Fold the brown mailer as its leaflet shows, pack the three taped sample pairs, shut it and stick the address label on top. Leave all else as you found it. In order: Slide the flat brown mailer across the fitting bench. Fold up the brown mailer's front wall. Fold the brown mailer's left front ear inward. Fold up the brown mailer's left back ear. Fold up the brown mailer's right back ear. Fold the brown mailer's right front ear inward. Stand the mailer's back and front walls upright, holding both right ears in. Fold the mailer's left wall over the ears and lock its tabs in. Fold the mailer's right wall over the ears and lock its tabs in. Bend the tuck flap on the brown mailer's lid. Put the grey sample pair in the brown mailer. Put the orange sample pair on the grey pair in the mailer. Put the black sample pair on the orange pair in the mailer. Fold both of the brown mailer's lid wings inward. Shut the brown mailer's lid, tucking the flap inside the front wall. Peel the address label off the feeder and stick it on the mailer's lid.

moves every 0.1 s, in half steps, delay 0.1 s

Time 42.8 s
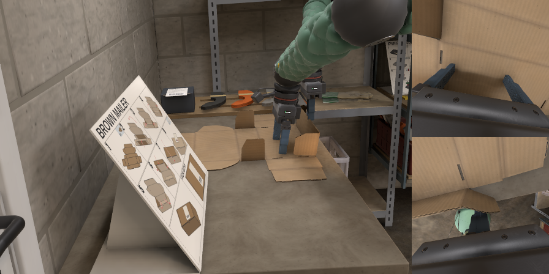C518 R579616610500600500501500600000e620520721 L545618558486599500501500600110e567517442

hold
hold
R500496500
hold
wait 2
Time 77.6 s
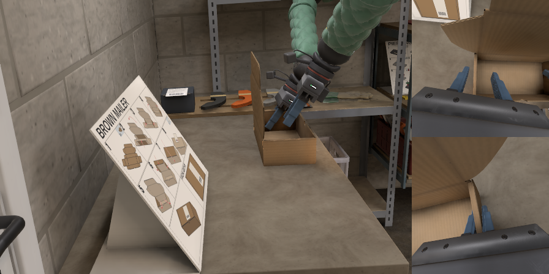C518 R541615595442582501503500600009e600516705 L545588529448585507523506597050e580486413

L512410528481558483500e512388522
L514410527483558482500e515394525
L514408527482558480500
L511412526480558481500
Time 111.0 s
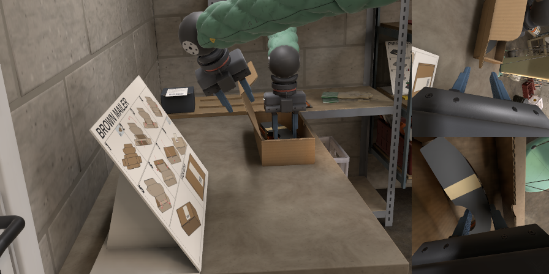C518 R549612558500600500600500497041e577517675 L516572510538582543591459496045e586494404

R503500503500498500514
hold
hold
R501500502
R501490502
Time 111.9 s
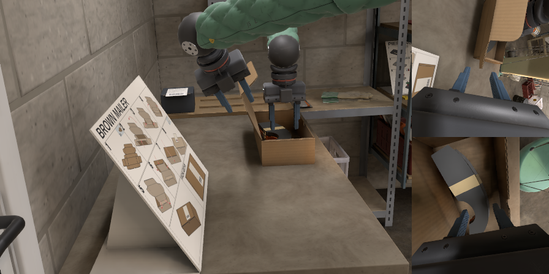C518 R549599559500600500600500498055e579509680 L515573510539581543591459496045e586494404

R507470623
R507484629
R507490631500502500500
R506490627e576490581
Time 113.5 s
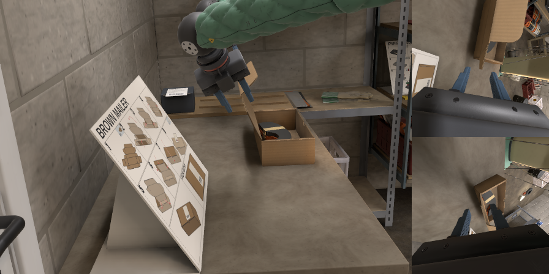C518 R519572611534583455592460496045e603505709 L515573511539582543591459496045e586494404

hold
hold
hold
hold
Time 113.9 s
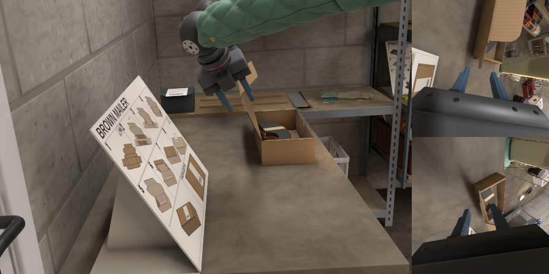C518 R519572611533583455592461496045e603506709 L516572510538582543591459496045e586494404

hold
R504498499
hold
R502498499
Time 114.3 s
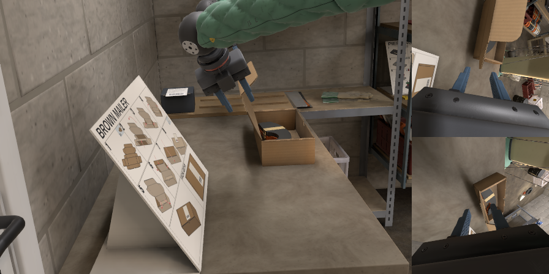C518 R519572611533583455592461496045e603506709 L516572510538582543591459496045e586494404

hold
hold
R511518487500498500500e480510481 L516518512497494503500
R520540476498496501500e483518482 L527536524495490505500
R523548471 L530544527497494505500
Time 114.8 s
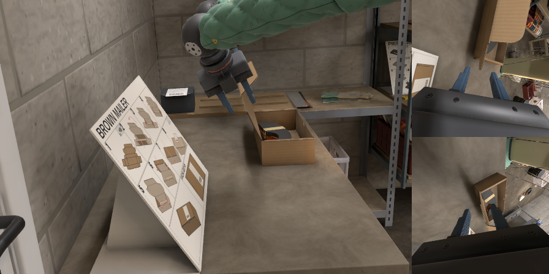C518 R520576608534583455592461498045e602506708 L518576513535583543592461500045e587495404

R520542476 L523540523
R514526482 L515528517
R510516491501500502460 L510516507500500500460
R505504495501500502460 L505504503500500500460
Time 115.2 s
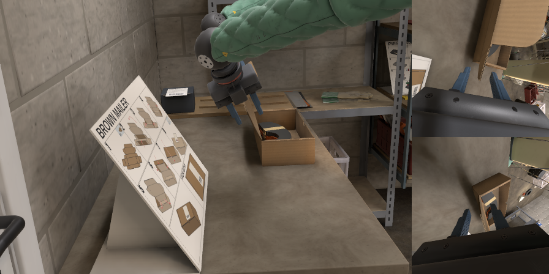C518 R523583605534583455592461498045e602510708 L521583517534584543592461501042e586498404

R503498497500500500460 L504498499500500500460
R504496499500500500467 L504496499500500500480
hold
hold
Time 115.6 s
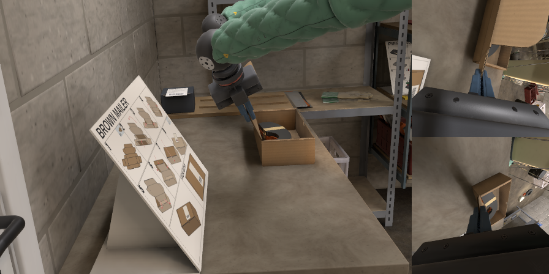C518 R523583605534583455592462498003e602510708 L521583517534584543592462501002e586498404

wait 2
L502498499500498500500
R506496498502506501500 L506496498497492503500e495498505
R512494499507516504500 L512494499493484506500
R522490498513532511500 L521492500489468511500e509470489
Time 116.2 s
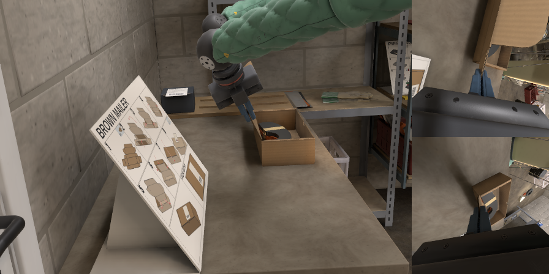C518 R524583605532584455592462495002e603509709 L522583517532585543593463505002e587496403

R532488495518546514500 L530490502483454515500
R535488492519554516500 L535490505483444515500
R535490490519558516500 L535492507483442515500
R532492487516558514500 L532494510486444516500e499442511
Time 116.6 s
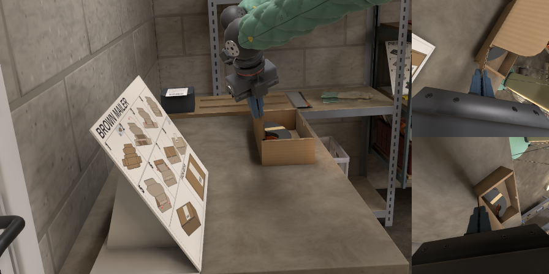C518 R530581604507591459588475459002e612503717 L528581518508591540588475540003e592485398

R529494486514556515500 L530496510488446516500e493446519
R529496484512554513500 L530498512487446514500e490482515
R528498482510554514500 L529500515489444513500e490534503
R526498480508554514500 L527500515492446515500e488572501
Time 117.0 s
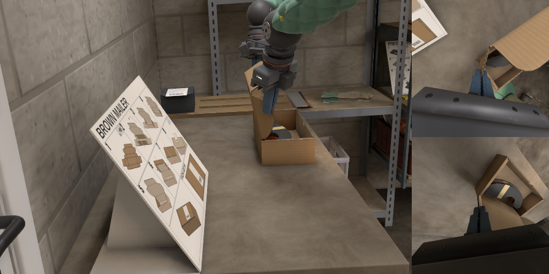C518 R536581601482594470566489425002e615499719 L534581520482594530567490574002e593480398

R525500478508556514500 L526502518494444514500e480576512
R523502477506556515500 L524504518495446514500e471554529
R521502478504554513500 L520504519497448513500
R517502479501546512528 L515504517499454513500
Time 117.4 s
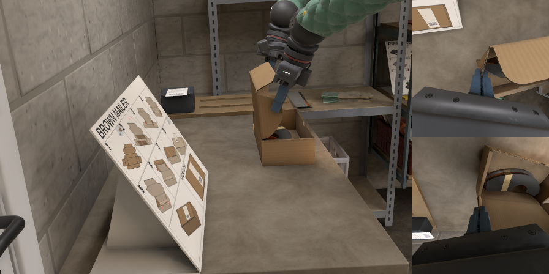C518 R540581598464592484535498406003e612500717 L538581523464592516537498593003e590489400

R511502474502526508500e459514466 L511504511501470510500
R510502468501506502500e464504468 L508502508500482506500
R511500474501484498500 L507502504501486504500
R513500488503466497500 L510502506502484506500
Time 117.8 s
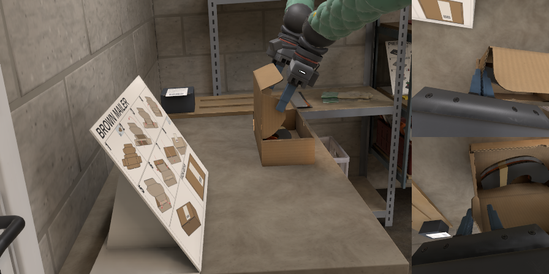C518 R542582592457590493516500401031e606502712 L540582526454589505512500599002e585493405

R520504499505446496500 L512504507501482512500
R523504502507432494500e522486521 L511506509501482512500
R526504503506424492500e516476514 L510506506501488512500
R524504504506418492500e511476511 L511506503501494512500e491518513
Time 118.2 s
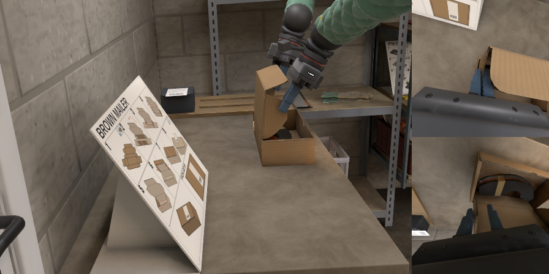C518 R546583592465592481554503416031e610499716 L542583528446584500499500600002e583497409

R524506504506414492500e505482505 L514508498500498515500e494520508
R521504502507416494500e495484497 L512508499500500516500e494518508
R521508502507424494500e490494493 L514512498500500523500
R521512502507436494500e485500490 L516516498501500525500
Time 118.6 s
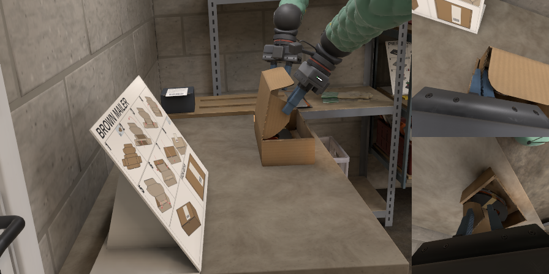C518 R550585593483594471589502455031e612495717 L544584528437578499497499600002e582500409

R522514504505446496500e484502488 L518518497500500529500
R520516505503458497500 L518520497500500529500
R518518503501476498500 L518522499500502531500
R517520502 L516524500500502531500
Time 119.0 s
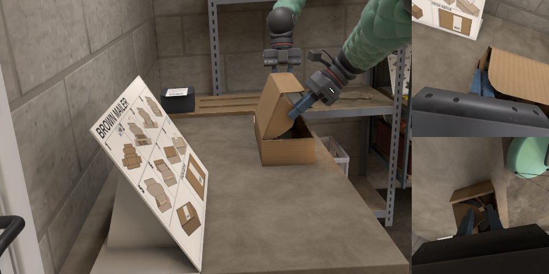C518 R554589594499596471600500495030e611496716 L547588528421561500497497600003e581510412

R513516501 L512522499499500525500e492538517
R508510500 L510516497499500519500
R506504500 L506510498
R504500499
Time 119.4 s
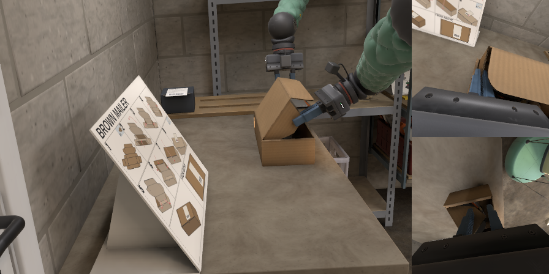C518 R556592595499596471600500497030e612497717 L550592528411545500498496600002e581517414

hold
hold
R468472513509498495470
R432446525520498490500
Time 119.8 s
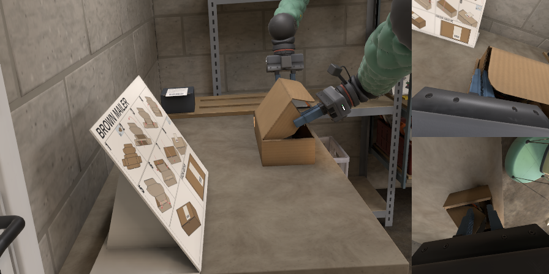C518 R554591596501596473600499497025e611496716 L550592528410545500498496600002e581517414

R410434513525498487500e429452437
R419448483527500484500e410456415
R447466436518500491500e408472407
R484488397507500496500e414496406
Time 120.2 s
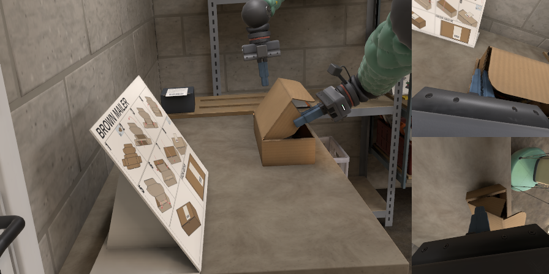C518 R538581593510599488599490497000e596487702 L550592528411545500498497600002e580517414

R511506381502500499500e423508411 L501502498499500498500
R521512390e433514415
R521512432e457514443
R515506473 L499502498499500498512
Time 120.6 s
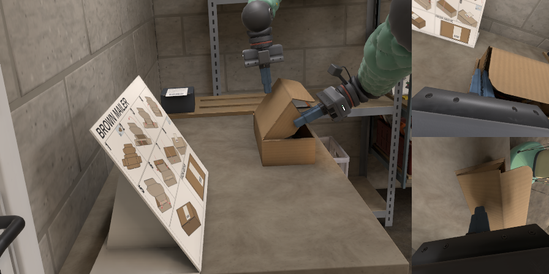C518 R541583572511599490599489497000e584488687 L550592528410545500499496600002e580517415

L501502496
L502500493
L517490493
L534482495e503500495
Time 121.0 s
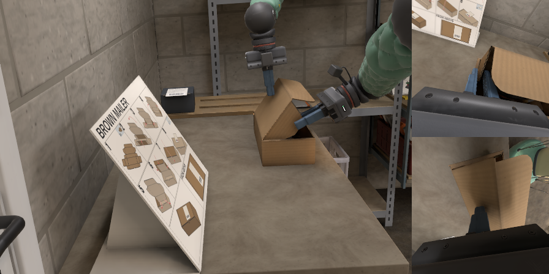C518 R541583571510599489599489497000e584488687 L550592527411545500499497600014e581517413

L548474495e501496498
L549468490499500498486e505488488
L533450470498502484500e525452456
L511434456496504470500e543416430
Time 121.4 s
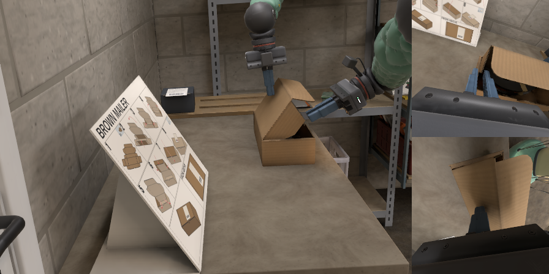C518 R541583571510599489599489497000e584488687 L560585523413549500499497600000e583513409

L498414478496506462500e534398445
Re493508490 L500414516496506462500e505408488
L501444564497504474500e463444546
L502482597498502486500e434490591
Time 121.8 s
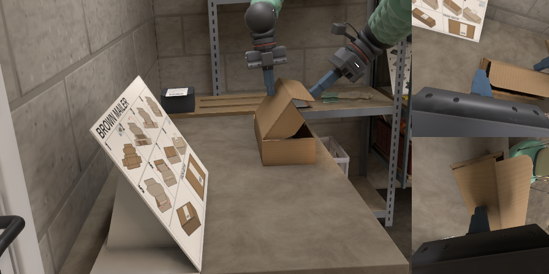C518 R542583571510599490599490497000e584488687 L560570525427569502503500600000e584495406

L502510612e423520613
L504518605e433524610
L507514577e454522581
R506498498 L506506544e475514546
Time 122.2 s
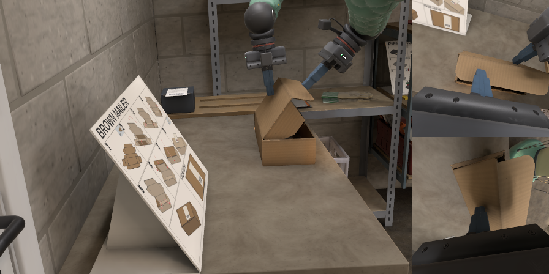C518 R541583572510599489599489497000e584487687 L560573546429571501503500600000e571499428

L507500517
hold
hold
hold
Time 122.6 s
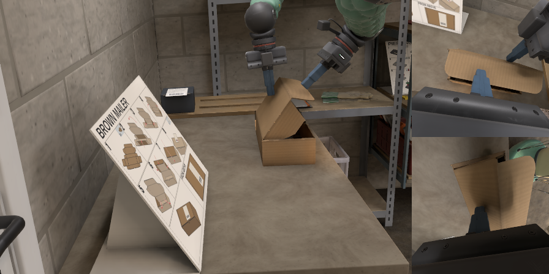C518 R542583572510599489599490497000e584488687 L560573549429570502503500600000e569499431

R496496499 L490498501
R490492501 L482500501
R494494500 L490514501
R504500499 L502532499
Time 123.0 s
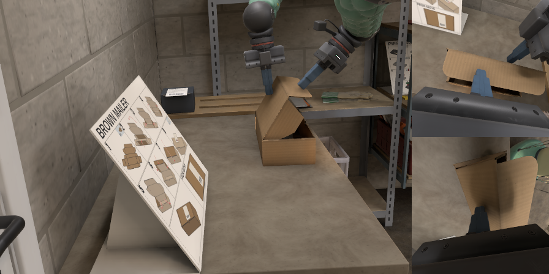C518 R540583572510599489599489497000e584488687 L557574549429570502503500600000e570500431

R512504499 L506546498e499530504
R516506498 L503550497e500530500
R518508499 L502546499e500530500
R520510499 L504542499e500528500
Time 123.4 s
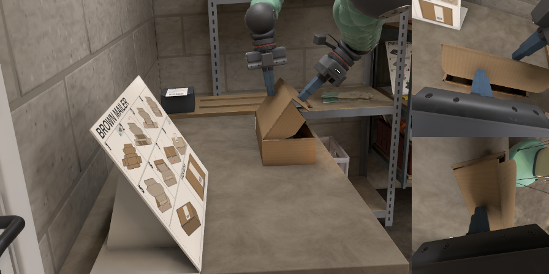C518 R543584572510599489599489497000e584488688 L558584549429570502503500600000e569506432

R520514499 L508540498
R520514499 L508538498499500498500
R520516499 L506534498
R520518499 L506530498e501520504
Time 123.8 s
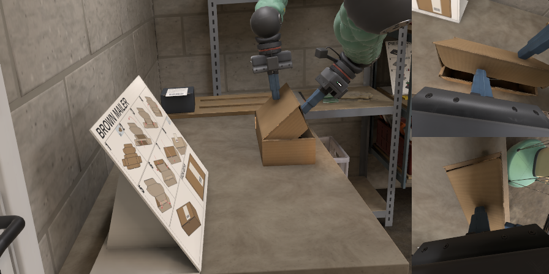C518 R546587572510599489599490497000e584489688 L559591549429571502503500600000e569511433

R518518499 L510528497e501518502
R518518497 L510526499e501520504
R516520498 L512528499e502524501
R516520498 L514524498e502520499
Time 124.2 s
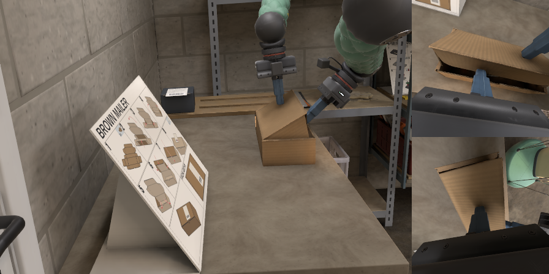C518 R548591572510599489599490497000e584491688 L561598549430571502503500600000e569515434

R514520498 L524508497e501512502
R512518499 L532484495e501502498
R510516499 L525450485e505476480
R510520499 L515426473e510454460
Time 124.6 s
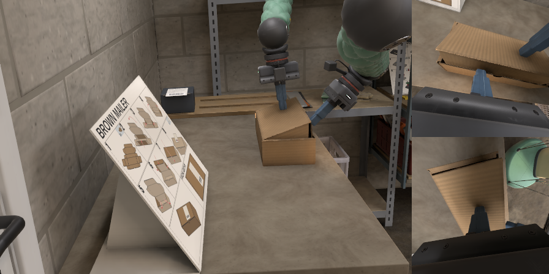C518 R550595572510599489599490497000e584494688 L566596548429571502503500600000e570516434

R510522499 L509432473e510452462
R508522498 L505458482e508470475
R506522498 L504478493
R504520499 L501492498
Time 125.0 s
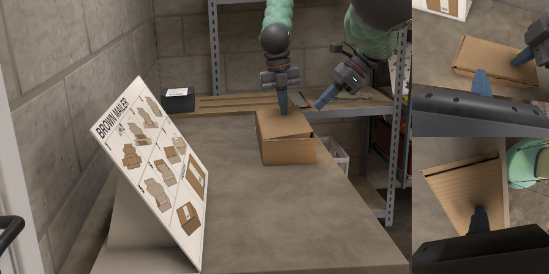C518 R551600572510599489599490497000e584496688 L567586544429571502503500600000e571509429

R504516499
R504514499
hold
R504506499
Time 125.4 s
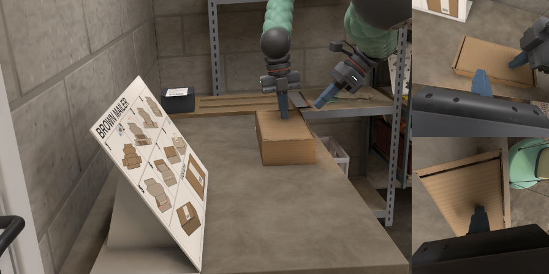C518 R551602572510599489599490497000e583497687 L567586544429571502503500600000e571509429

R504498499
R503480503500500500534
R504436522e517468522
R502396539e532448541
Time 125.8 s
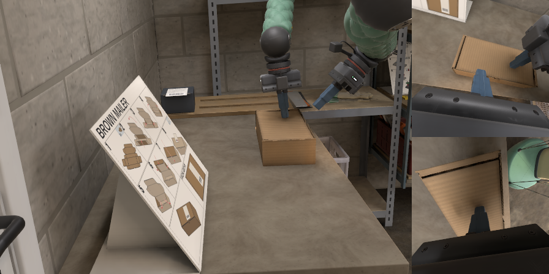C518 R552597573510599489599490497014e585494690 L567587544430571502503500600000e571509429

R504402536e531456537
R506440523e514480515
R503476510
R498492501
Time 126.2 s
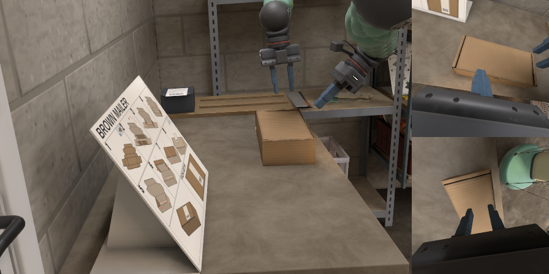C518 R552583579509599489599490497034e590487696 L568586544429571502503500600000e571509429

hold
hold
hold
hold
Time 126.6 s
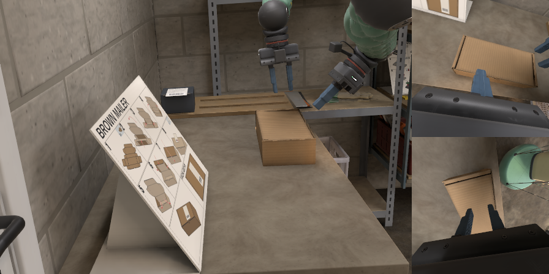C518 R552583579510599489599490497034e591487696 L567586544429571502503500600000e571509429

R506496498 L506496498
L506496498
hold
L502498499
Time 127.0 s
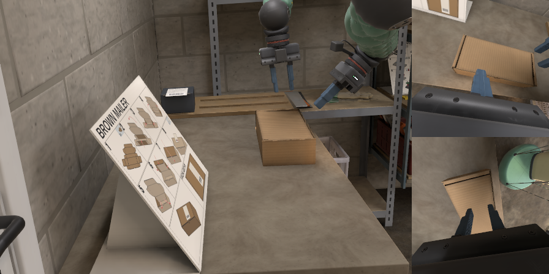C518 R552583579510599489599490497034e591487696 L568586544429571502503500600000e571509429

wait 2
R503496497
R503496495498500499500
R501498489496498499500
R500500484491498498500e494506493
R500498477487498497500e493504491
